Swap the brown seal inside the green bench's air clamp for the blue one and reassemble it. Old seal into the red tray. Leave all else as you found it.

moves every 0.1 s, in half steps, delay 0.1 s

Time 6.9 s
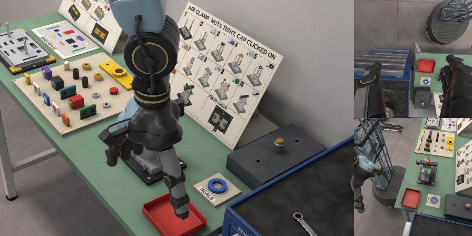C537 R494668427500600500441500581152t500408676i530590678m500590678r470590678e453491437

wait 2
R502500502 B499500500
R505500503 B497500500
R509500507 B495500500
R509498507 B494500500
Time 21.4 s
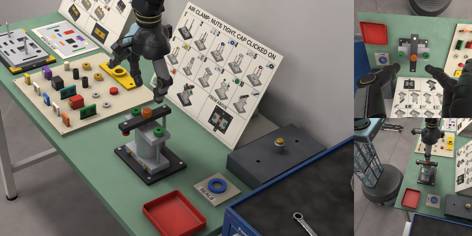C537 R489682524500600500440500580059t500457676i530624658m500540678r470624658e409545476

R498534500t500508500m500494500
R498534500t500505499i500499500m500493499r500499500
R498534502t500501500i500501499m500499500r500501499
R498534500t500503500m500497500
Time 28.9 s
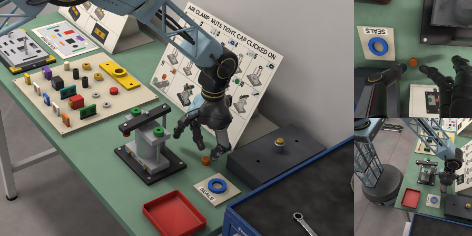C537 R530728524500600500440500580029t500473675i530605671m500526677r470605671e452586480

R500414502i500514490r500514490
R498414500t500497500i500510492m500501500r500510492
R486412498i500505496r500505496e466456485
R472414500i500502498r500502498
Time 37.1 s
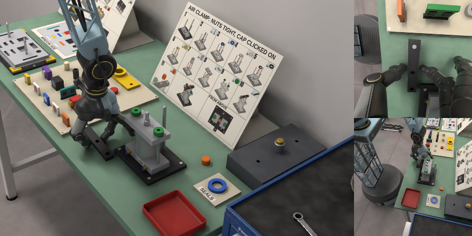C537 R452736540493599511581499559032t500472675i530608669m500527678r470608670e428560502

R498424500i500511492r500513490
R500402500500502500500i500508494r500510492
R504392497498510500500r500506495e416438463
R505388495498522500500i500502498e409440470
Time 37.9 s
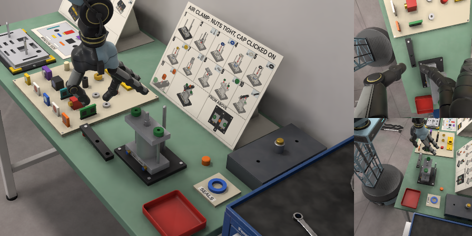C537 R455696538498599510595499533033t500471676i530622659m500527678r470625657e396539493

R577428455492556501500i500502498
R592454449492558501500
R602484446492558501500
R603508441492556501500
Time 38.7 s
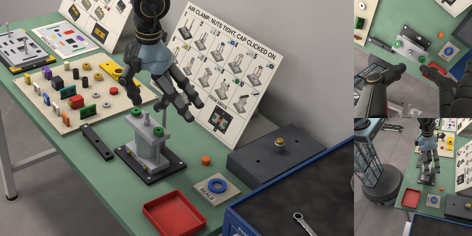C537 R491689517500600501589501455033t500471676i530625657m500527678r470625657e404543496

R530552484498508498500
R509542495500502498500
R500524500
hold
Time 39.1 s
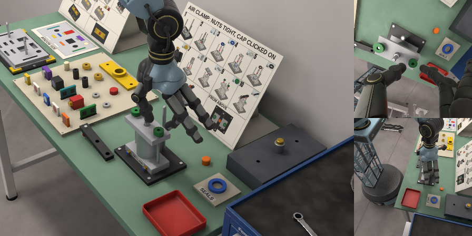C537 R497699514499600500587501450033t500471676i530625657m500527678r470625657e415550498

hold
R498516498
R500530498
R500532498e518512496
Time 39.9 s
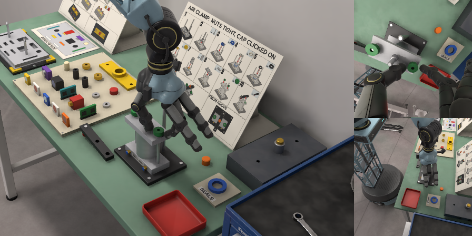C537 R496705514500600500587500450033t500471676i530625657m500527678r470625657e418552498

Rt500505500m500496500
Rt500505500
Rt500505500m500496500
R500500500t500502499i500499501m500498499
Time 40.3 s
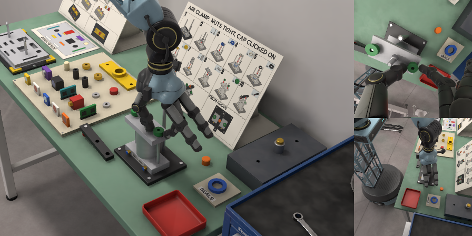C537 R496705514500600500587500450027t500474676i530625657m500524678r470625657e418552497

Rt500508497i500495504m500489496r500497502
Rt500515494i500493506m500479492r500494505
Rt500518493i500493506m500474489r500493506
Ri500492506r500492506
Rt500519493i500492506m500475490r500492506
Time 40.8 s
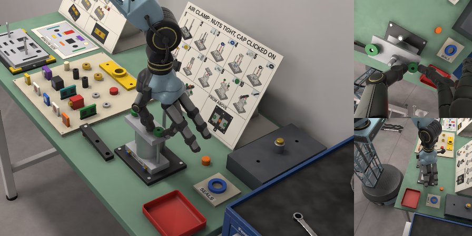C537 R496705514500600500587500450022t500476675i530619662m500521677r470620661e419552498

Ri500492506r500492506
Ri500492505r500492505
Ri500492505r500492505
R500498500500492500500t500518493i500492505r500492505
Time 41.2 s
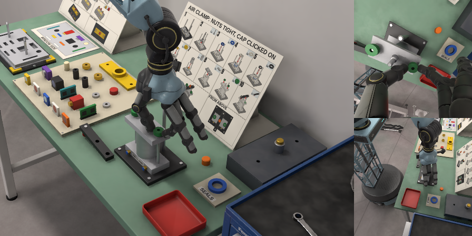C537 R496705514500600500587500450021t500476675i530610669m500521677r470610668e418552498

R500498500500458500500i500492504m500476490r500492505
R500498500500420500500
R500498500500400500500
R500498500500394500500i500495502
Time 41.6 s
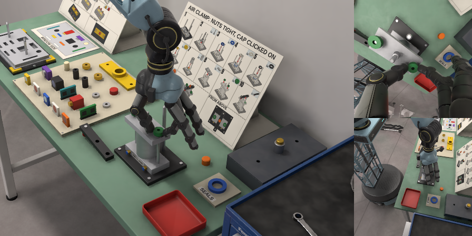C537 R496705514500600500597500477021t500476675i530600674m500521677r470601674e419552494

R500498500500394500500
R500498500500396500500
R500498500500396502500
R500498498500396502500t500517494e515510447
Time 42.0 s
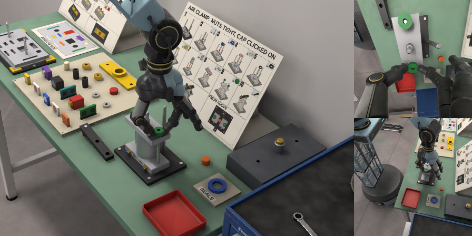C537 R496705514501600499586500551021t500476675i530595676m500521677r470599675e421553486

R500500498500396500500
R500498498502396500500
R500498500500402500500t500512496m500482494
R500500500500430500500t500504499m500494498
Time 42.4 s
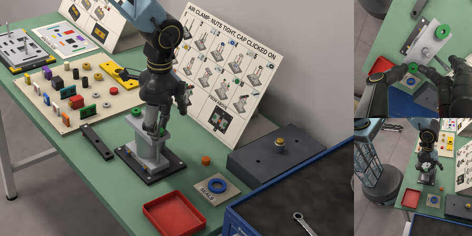C537 R496705514500600500527500596021t500477675i530595676m500521677r470599675e423555476

R500498500500468500500t500499500m500500499
R500500500500526500500m500500499
R500500500500576502500t500499500m500500499
R500500500500600500500t500499500
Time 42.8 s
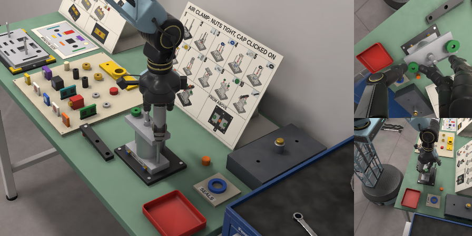C537 R497705514500600500503500600025t500475676i530595676m500523677r470599675e424555473

R500500500500604500500m500500501
R498500500500604500500t500499499m500500501
R498500500500604500500e489494540
R500500500500604500500m500499499
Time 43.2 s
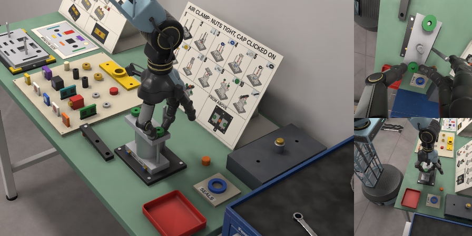C537 R497705514500600500570500572027t500474676i530595676m500524678r470599675e422553482

R500500500500604500500
R500500502500604500500
R498500500500604500500
R500498500500598500500t500498501i500530481m500501501r500525482
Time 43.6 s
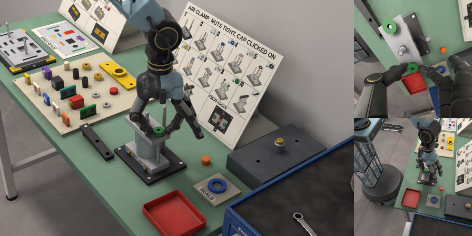C537 R497705514500600500600500504027t500473675i530595676m500523677r470599675e420552491

R500500500500572500500m500498501
R500500500500534500500t500505499i500521486m500492498r500518487
R500500498498474500500t500514496i500501499m500480493r500499500
R500500498498424500500t500519493i500494505m500473488r500492506
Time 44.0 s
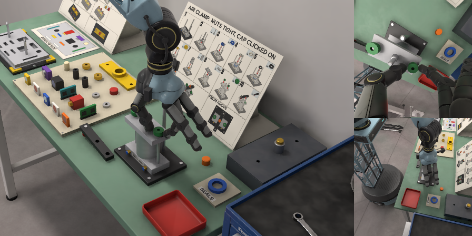C537 R497705514500600500589500454026t500473675i530622659m500522678r470621660e418552497

R500500500500398500500i500492506
R500498500500394500500t500518494i500492506m500474489r500492505e513502448
R500498500500394500500i500492506r500492505
R500498498500396500500i500492505r500492505
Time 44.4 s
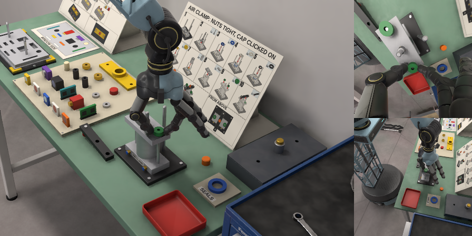C537 R497705514500600499599500515021t500476675i530614666m500520677r470613666e420553490

R500498498500396502500i500492505r500493504
R500498498500396502500i500495503r500493504
R500500500500396500500t500516494i500494503r500493504
R500500500502396500500
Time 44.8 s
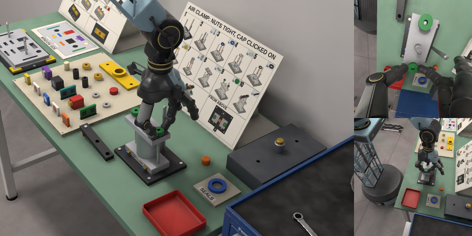C537 R497705514500600499561501579021t500476675i530605671m500521677r470604671e423554481

R500498498500402500500t500512496i500497501m500481493
R500498498500430500500t500504499i500502499m500493498r500501499
R500500498500468500500t500499500i500504498m500499500r500503498
R500500498500526500500m500500499
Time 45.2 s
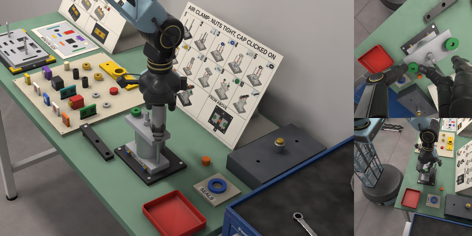C537 R496705514500600500499500600022t500476675i530601673m500522678r470599674e424555473

R500500500500576500500t500499500m500500499
R500500500500600500500t500499500
R500500500500604500500m500499500e491492540
R500500500500604502500t500499500
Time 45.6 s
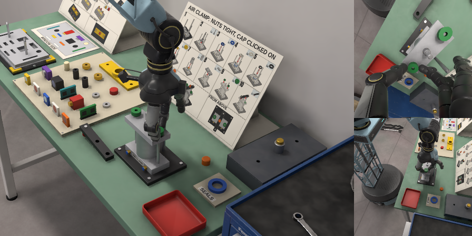C537 R497705514500600500538500592026t500475675i530604672m500524677r470602672e423554478

R500500500500604500500
R500500500500604500500
R498498500500604500500
R500500500500604500500
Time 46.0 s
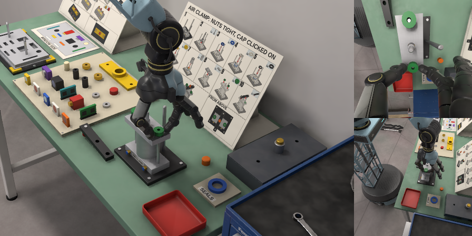C537 R497705514500600500591500541026t500474675i530604672m500523678r470602672e421553486

R500500500500604500500
R500500502500598500500t500499500i500520485r500523485
R500500500498572500500t500502499m500497499r500522485
R500500500498534500500t500510497i500511492m500486495r500512492
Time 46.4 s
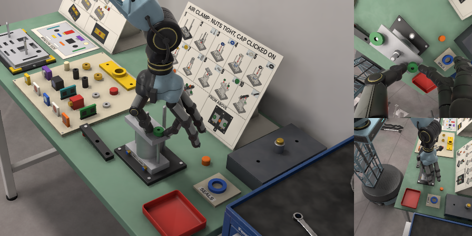C537 R497705514500600500595500468027t500473676i530608670m500523678r470607669e419552496

R500500500500474500500t500517494i500494504m500476490r500498502
R500500500500424500500t500518494i500492506m500474489r500494505e507500461
R500498500500398500500i500492506m500474489r500494504
R500498500500394500500t500517494i500492505r500493505
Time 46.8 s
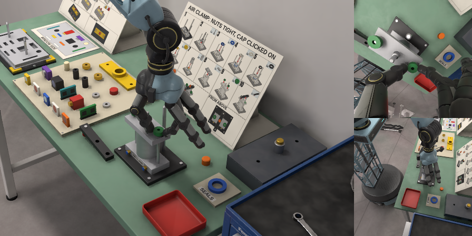C537 R497705514500600500597500477021t500476675i530615664m500520677r470617664e419552494

R500498500500394500500i500492505
R500498500500396500500i500492505r500493504
R500500500500396500500i500492505r500494504
R500498498500396500500i500492504r500494503
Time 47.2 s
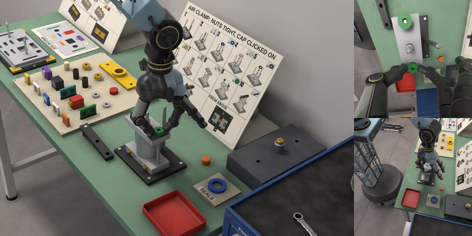C537 R497705514500600499586500551021t500476675i530606670m500520677r470609669e421553486

R500498498500396502500i500491504r500495503
R500500498500396502500
R500500498502402500500t500513496i500497502m500480493r500497501e513512448
R500498498502430500500t500504499i500502499m500493498r500501500
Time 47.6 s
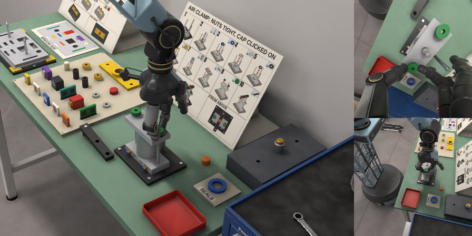C537 R497705514500600499527501596021t500476675i530597675m500521677r470602673e424555477

R500498498500468500500t500499500i500504498m500501500r500502499
R500500500498526500500
R498500500500576500500t500498500i500502499
R500500500500600500500
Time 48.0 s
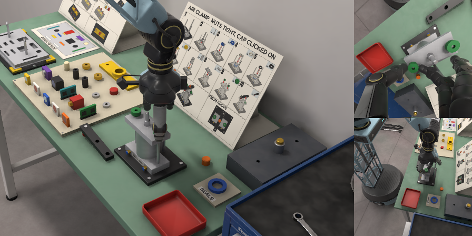C537 R497705514500600500503500600025t500475675i530599674m500523677r470603673e424556473

R500500500500606500500
R500500500500606500500
R498500500500604500500
R500498500500604500500e491496538
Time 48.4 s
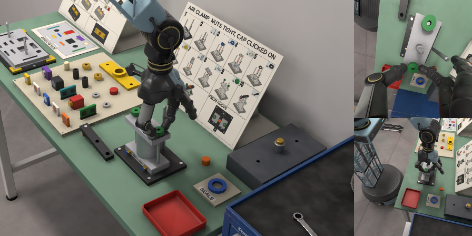C537 R497705514500600500570500571026t500474675i530600673m500523677r470603673e422553482

R500500500500604500500m500498499
R500500498500604500500
R498500500500604500500
R500500502500598500500t500502500i500525484m500498500r500521484
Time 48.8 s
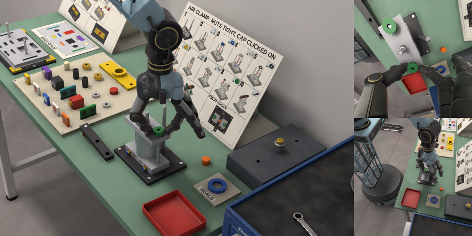C537 R497705514500600500600500503026t500474675i530600673m500523677r470603673e420552491

R500500500500570500500t500509497i500520488m500488496r500516489
R500500500500540500500t500516495i500508495m500477492r500506496
R500500500500516500500t500518493i500493505m500475489r500492505
Rt500518494m500475490r500492506
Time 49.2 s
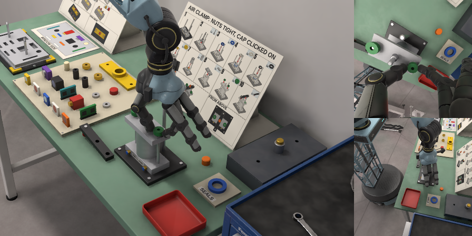C537 R496705514500600500588500452022t500475675i530618663m500521676r470618663e418552497

Ri500492505m500475490r500492505
Ri500492505r500492505
R500500500500494500500i500492505r500492505
R500500500500458500500i500492505r500492505
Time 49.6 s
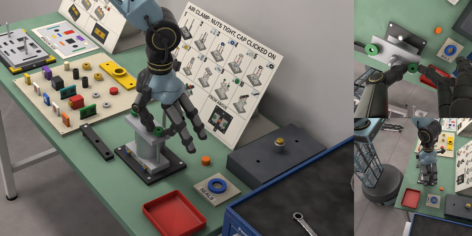C537 R496705514500600500587500451021t500476675i530607670m500520677r470607670e418552498

R500500500500420500500i500493504r500493504
R500500500500398500500
R500500500500396500500
R500500500500396500500
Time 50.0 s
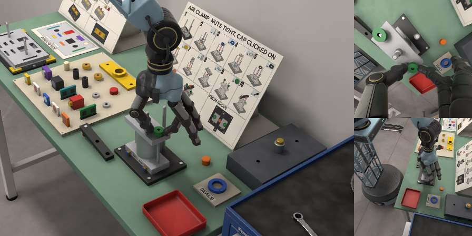C537 R497705514500600500600500496021t500476675i530599675m500521677r470599675e420552492

R500500500500396500500e513506450
R500500500500396500500
R500500498500396500500
R500500500500396500500
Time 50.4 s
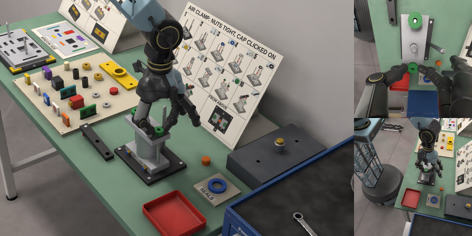C537 R497705514500600500575500566021t500476675i530598675m500521677r470598675e422553483

R500500500500396500500
R500500498500402502500t500513495i500499500m500480492
R500500498500428500500t500504499m500493498
R500500498500466500500t500499500i500501500m500500501
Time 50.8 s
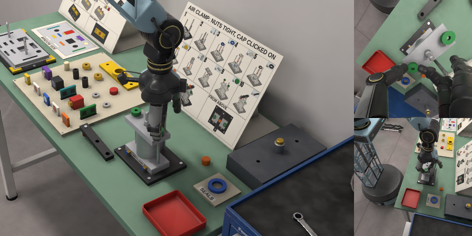C537 R497705514500600500510500599021t500476675i530598675m500521677r470598675e424555474

R500500498500526500500i500501500m500501500
R500500500500576500500t500499500
R500500500500602500500t500499500
R498498500500606500500e490492542
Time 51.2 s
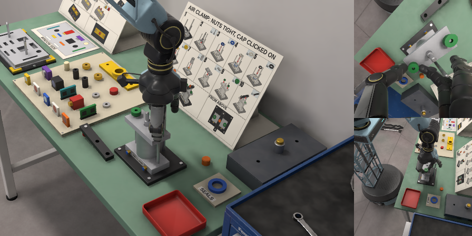C537 R497705514500600500520500598026t500475675i530599675m500524678r470598675e424555475

R500500500500604502500t500499500
R500500500500604500500
R500500500498604500500
R498498500498604500500
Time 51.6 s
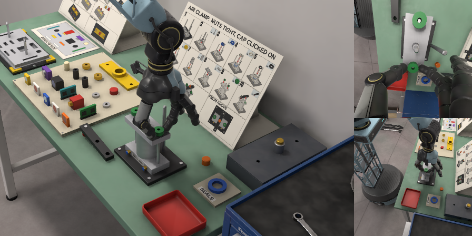C537 R497705514500600500582500557026t500474675i530598675m500524677r470598675e422553484

R500500500500604500500
R500500500500604500500
R500500500500598500500t500499501i500526482m500500501r500527481
R500500502500572500500m500501500
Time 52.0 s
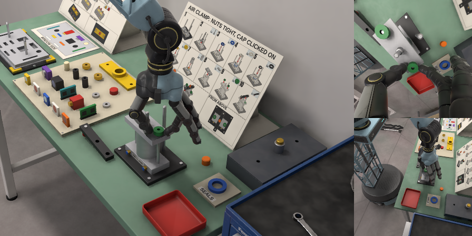C537 R496705514500600500599500484026t500473675i530598675m500523677r470598675e419552494

Rt500507498i500518487m500490497r500519487
R500500500500474500500t500515495i500502498m500479492r500499501
R500500500500424500500t500520493i500494505m500472489r500492506
R500500498500400500500t500518493i500492506m500474489r500492506e510500452
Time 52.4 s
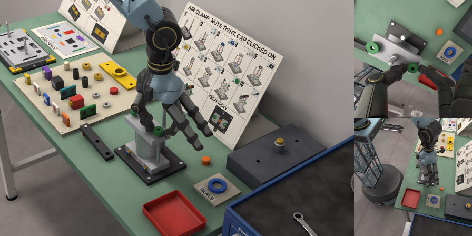C537 R497705514500600500592500461023t500475675i530621660m500521677r470621660e419552497

R500500498500394500500t500518493i500492506m500474489r500492506
R500498498500394500500i500492506r500492505
R500498500500396500500i500492505r500492505
R500500498500396500500i500492505r500492505
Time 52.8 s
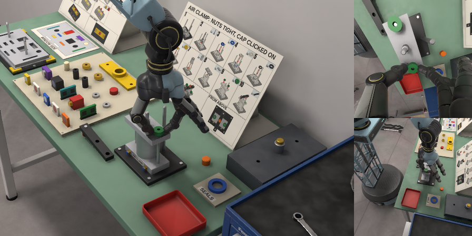C537 R497705514500600500594500534021t500476675i530612667m500520677r470611668e421553488

R500498498500396500500r500492505
R500498498500396500500i500494503r500492505
R500500498500396500500e513512448
R500500498500402500500t500513495m500480492r500498501
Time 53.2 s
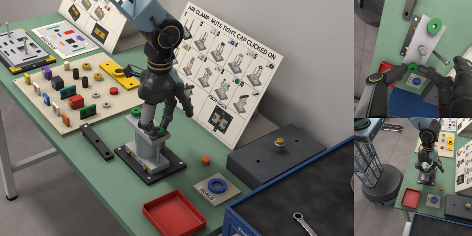C537 R497705514500600500545500589021t500476675i530604672m500521677r470601674e423554479

R500498498500428500500t500504499i500502499m500493498r500502499
R500498498500466500500t500499500i500504498m500499500r500503498
R500500498500526502500m500500499
R500500500500576502500t500499500m500500499
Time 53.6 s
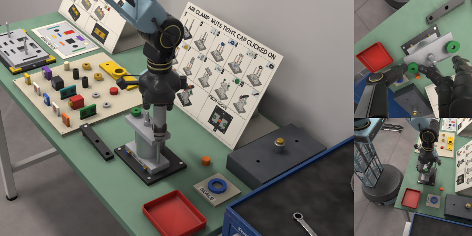C537 R496705514501600500495500600024t500476675i530603673m500522677r470600674e424556472

R500500500500602500500t500499500
R500500500500606500500m500499500
R500500500500604500500t500499500
R500500500498604500500m500498500
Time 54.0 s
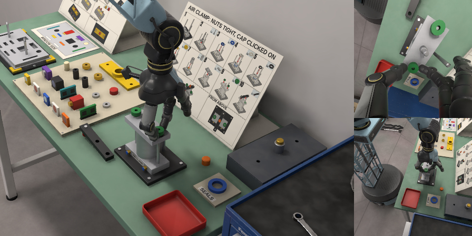C537 R496705514500600500555500583026t500474675i530605672m500524677r470601673e423554480

R498498500498604500500
R498498500500604500500
R500500500500604500500e491496536
R500502500500604500500
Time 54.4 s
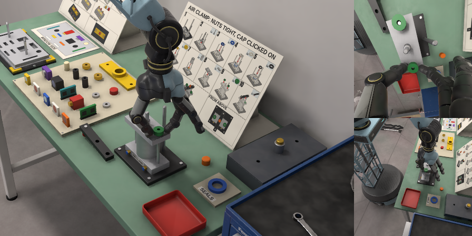C537 R496705514500600500597500522026t500474675i530605672m500523677r470601673e420553489

R500500500500598500500t500501501i500520485m500501501r500523484
R500500500500572500500t500499500
Rt500507498i500513490m500490497r500515489
R500500500500474500500t500514495i500497502m500479492r500500499
